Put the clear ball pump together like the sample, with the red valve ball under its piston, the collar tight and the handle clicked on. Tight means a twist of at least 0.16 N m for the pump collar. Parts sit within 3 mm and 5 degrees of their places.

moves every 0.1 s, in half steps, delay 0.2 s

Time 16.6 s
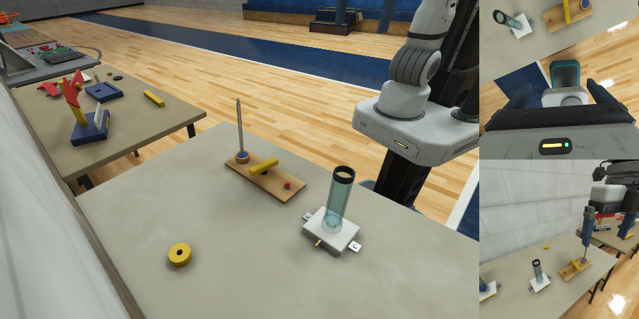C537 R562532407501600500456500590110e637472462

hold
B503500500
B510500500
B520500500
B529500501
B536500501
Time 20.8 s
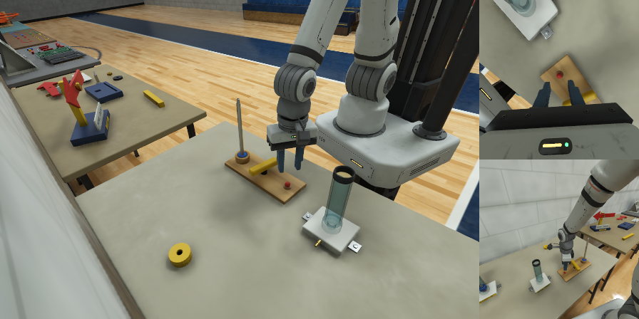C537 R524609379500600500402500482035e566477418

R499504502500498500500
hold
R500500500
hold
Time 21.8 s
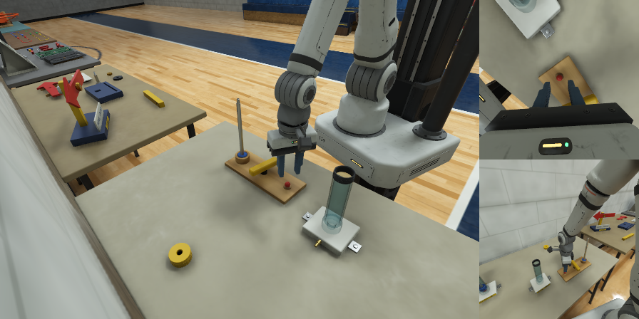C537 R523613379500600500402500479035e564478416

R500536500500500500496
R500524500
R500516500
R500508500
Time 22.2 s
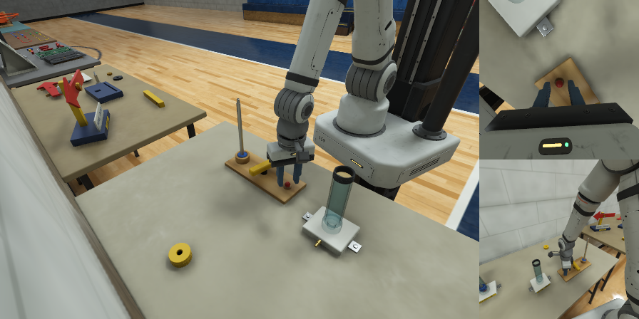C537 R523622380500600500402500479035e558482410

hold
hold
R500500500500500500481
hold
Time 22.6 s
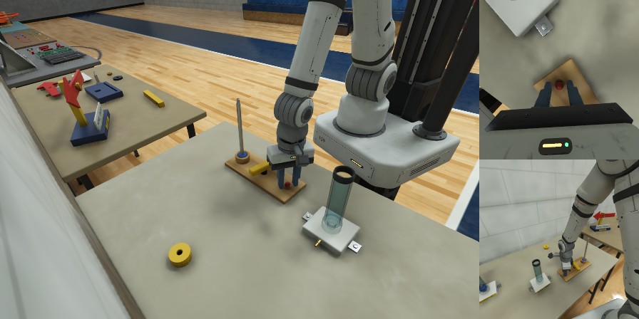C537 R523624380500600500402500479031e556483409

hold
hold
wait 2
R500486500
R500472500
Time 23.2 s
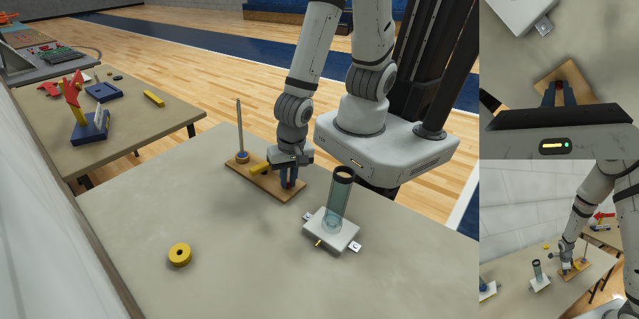C537 R523624380500600500402500479015e556483409

R503448497
R506428489
R514412477
R520408464
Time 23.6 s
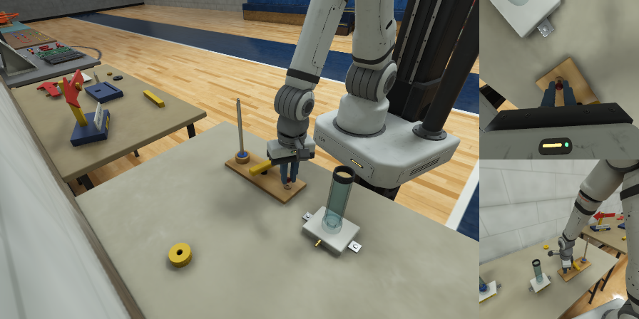C537 R524618379500600500402500479015e560480412

R526410454
R527414450
R528416446
R531418443
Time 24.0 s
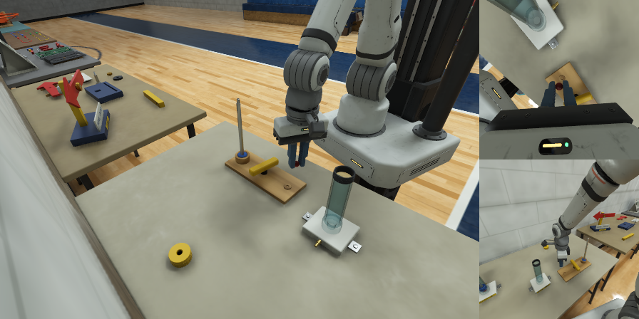C537 R528598372500600500402500479015e573475421

R532420441
R532422441
R532426439
R532434439
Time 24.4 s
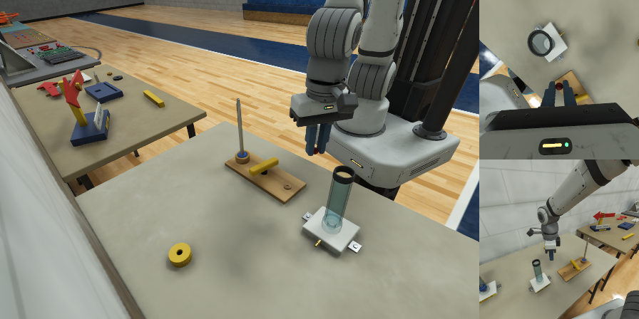C537 R534580360500600500402500479015e580473425

R529452444
R524472453
R516496470
R509514486
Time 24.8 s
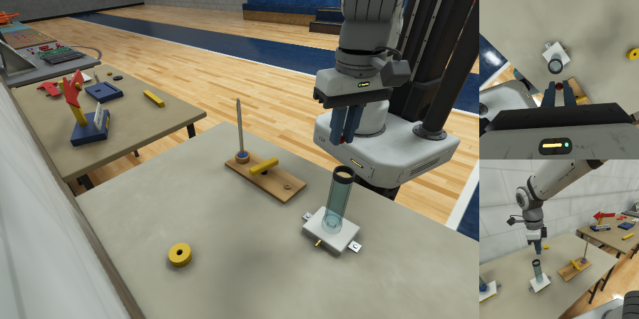C537 R541566347500600500402500479015e582473424

R502516494
R501512498
hold
R500504500
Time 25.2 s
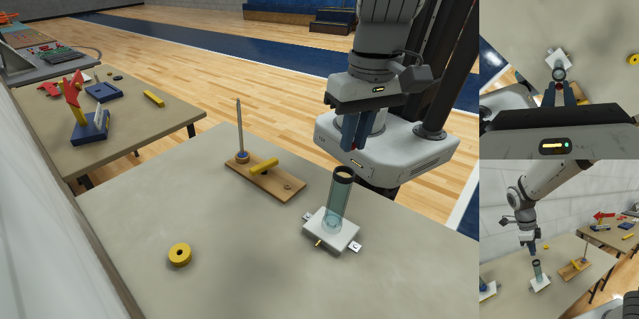C537 R544567343500600500402500479015e581474421

hold
hold
hold
R501512504
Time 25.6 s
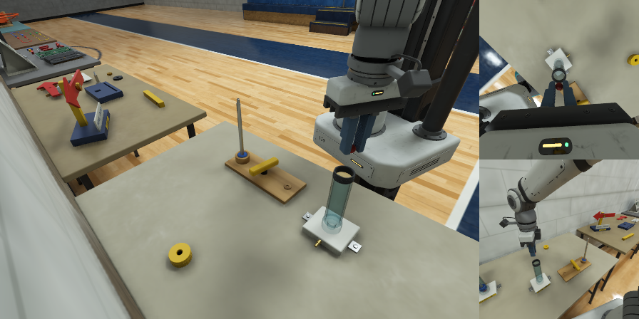C537 R544568343500600500402500479015e581474420

R500526506
R501540504
R500548500
R500540500
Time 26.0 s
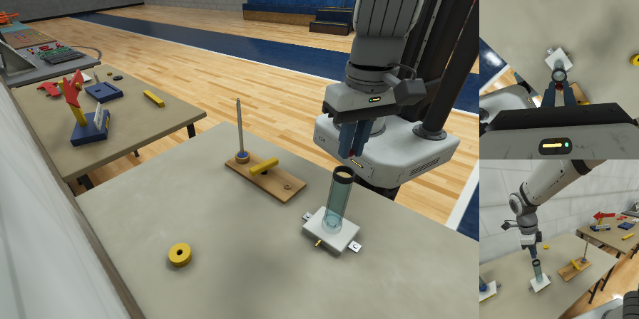C537 R544572344500600500402500479015e581474420

R500524500500500500511
R499510502
R500504500
hold
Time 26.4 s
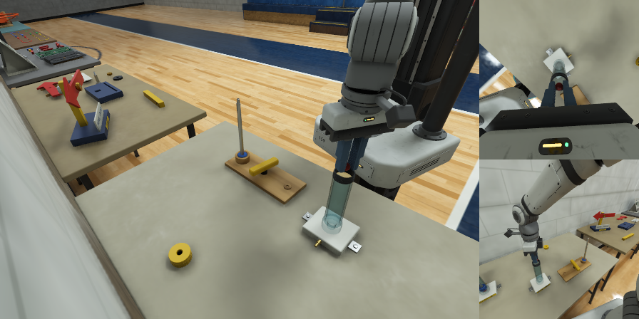C537 R544579344500600500402500479015e579475417

hold
hold
hold
hold
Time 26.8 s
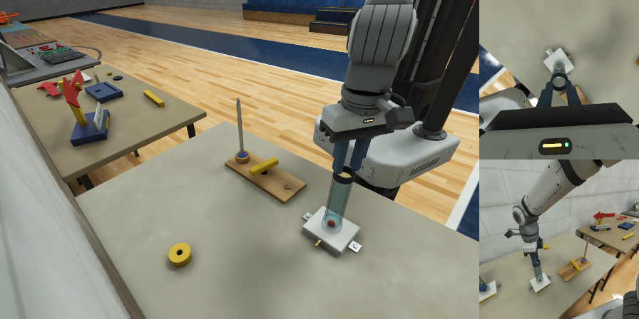C537 R544580344500600500402500479026e579475416

hold
R500486500
R497472503500500500509
R484458524
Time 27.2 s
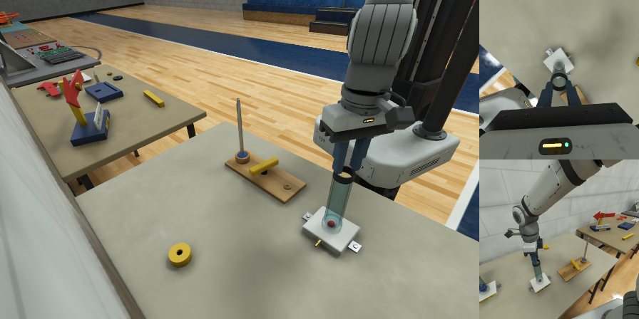C537 R544580344500600500402500479026e579475416

R468452546
R453456567
R443464578
R439472585
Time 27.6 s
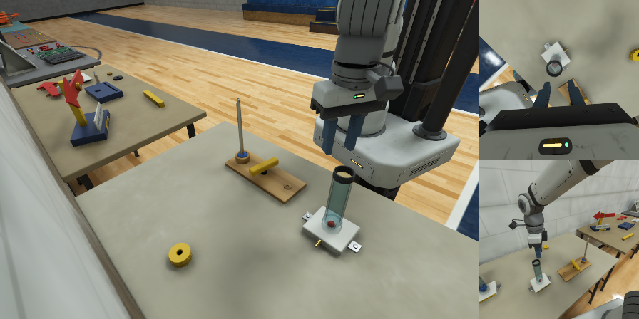C537 R539570350500600500402500479035e581474422

R438476587
R438478587
R436480586
R436482588
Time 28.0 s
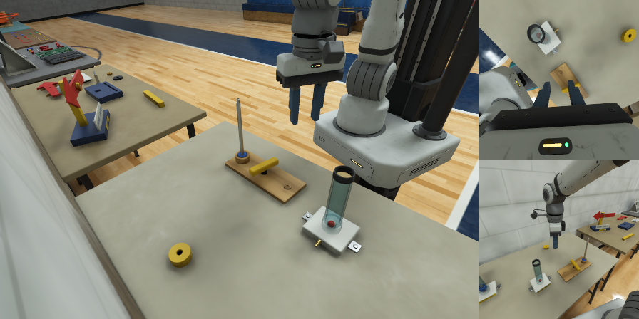C537 R525564368500600499402500479035e584473432

R435482588
R437484589
R436488586
R436492586
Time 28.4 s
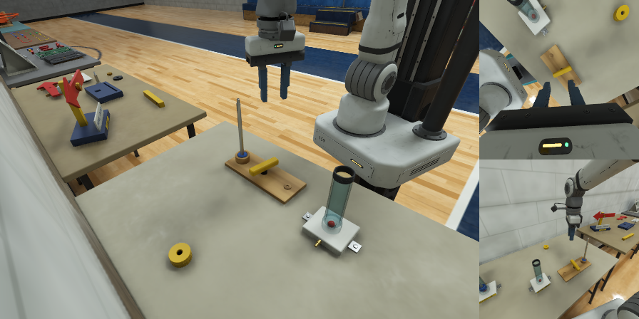C537 R512560387501600499402500479035e585472435

R439494583
R447500573
R457508560
R470514541
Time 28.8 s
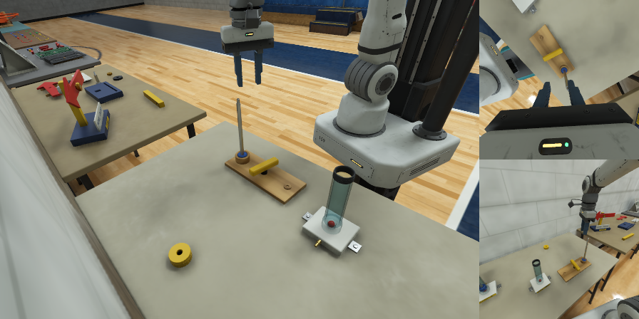C537 R498558405501600499402500479035e582472435

R482516524
R492514512502502501500
R496510505
R497506501
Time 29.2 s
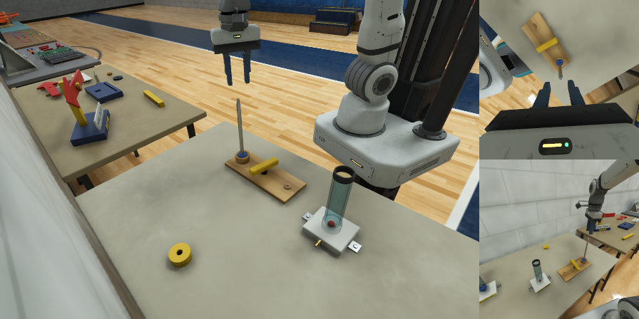C537 R493561412500600499402500479035e578473435

R500504500
R500502500
hold
hold
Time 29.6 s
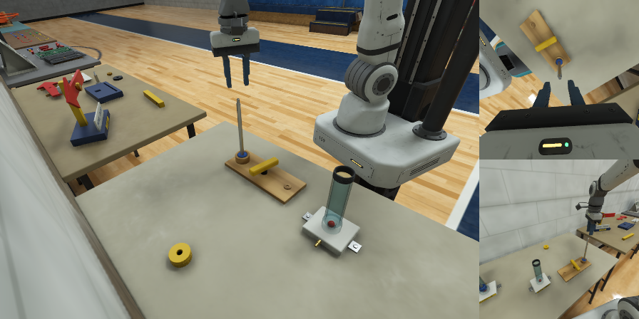C537 R492563413500600500402500480035e577473435

R498514499
R497530501
R497554501
R500572500
R500572500
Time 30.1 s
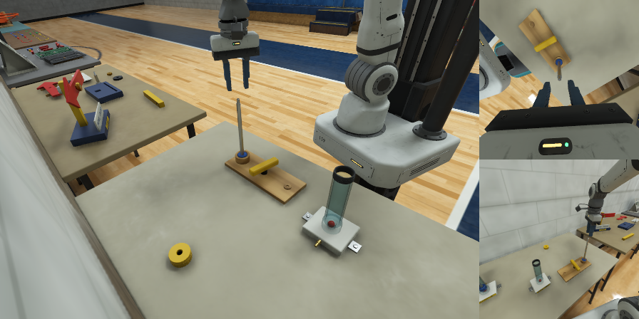C537 R492566413500600500402500480035e576473435

R500562500500498500492
R500542500
R500526500
R500512500
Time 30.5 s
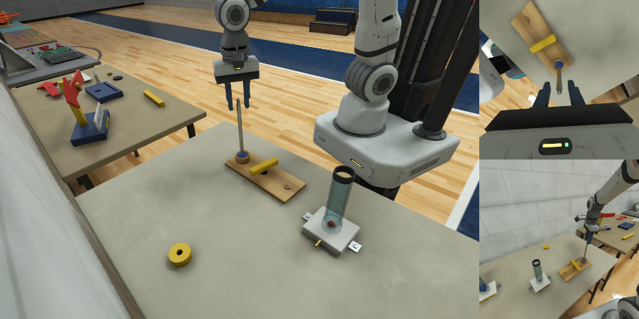C537 R492581413500600500402500480035e569474433

hold
hold
R500498500500500500473
hold
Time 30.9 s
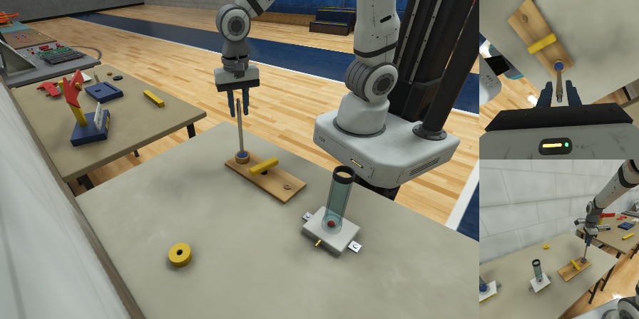C537 R492584413500600500402500479027e567475433

R500500500
hold
hold
hold
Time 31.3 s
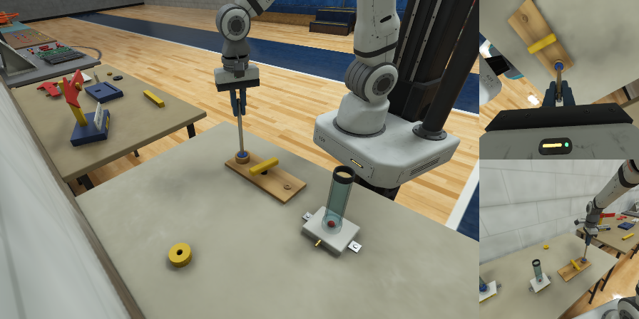C537 R492584413500600500402500479011e567475433

R500488500
R501472498
R507446492
R514428482499498502500
R529426461500494500500
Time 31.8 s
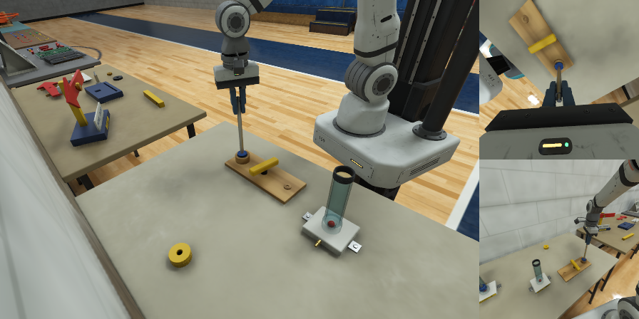C537 R492581413501600500402501479011e569475433

R543430440500492500500
R551436428500490500500
R556440426500490500500
R556444424498490499500
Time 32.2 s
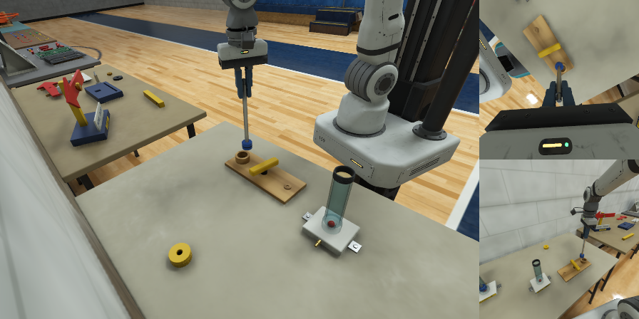C537 R498566405500600500403500476011e579473434

R555446421498492499500
R556448419498492499500
R558450420500490500500
R558450420500490500500
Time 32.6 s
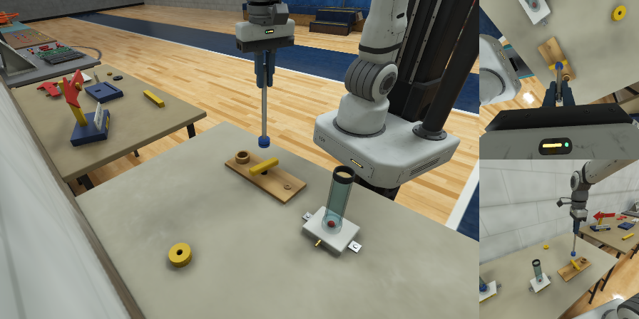C537 R510554389500600500405500469011e587472436

R558450420498492499500
R558452418499492497500
R558454418499492497500
R559458416498490499500
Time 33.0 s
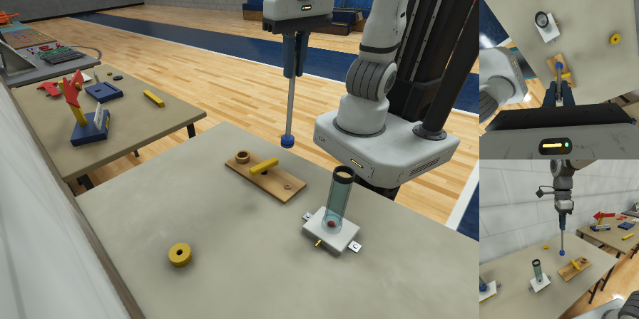C537 R523543372499600500407499462011e588472437

R558460420498490499500
R551470428500492500500
R541482440500494500500
R529494455
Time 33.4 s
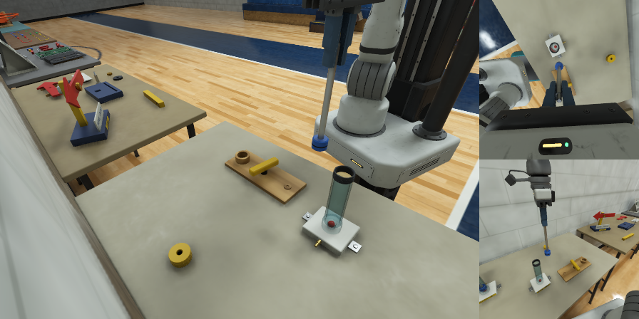C537 R536533354500600500410500456011e586472433

R520504471499498497500
R511508485
R504510495500498500500
R502506501
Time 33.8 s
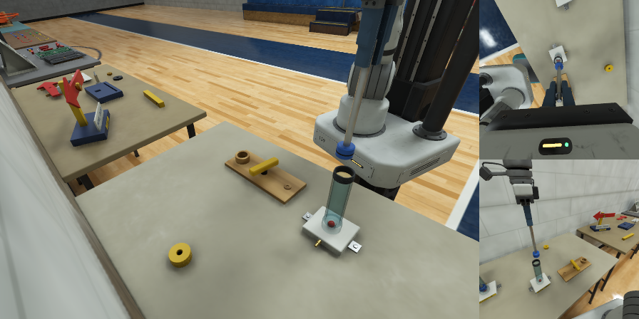C537 R543531344500600500412500453011e584473427

R500504500
hold
R500500500
hold
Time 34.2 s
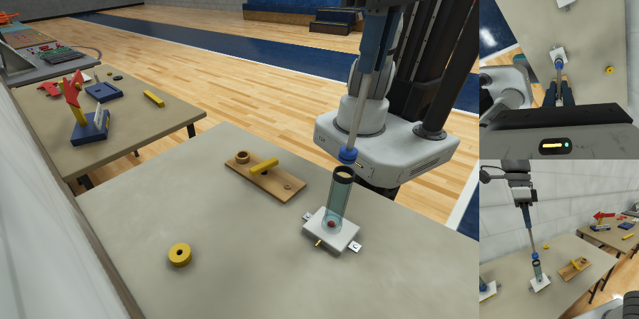C537 R544533344500600500412500453011e584473427

hold
R503510499
R503522499
R503530499
R500530500
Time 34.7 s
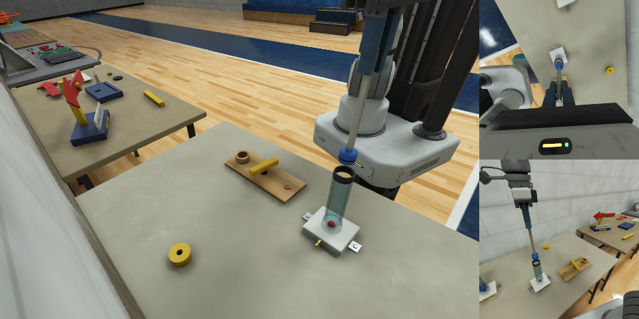C537 R544534344500600500412500453011e584473427

R500528500
R500528500
R502534501
R500544500
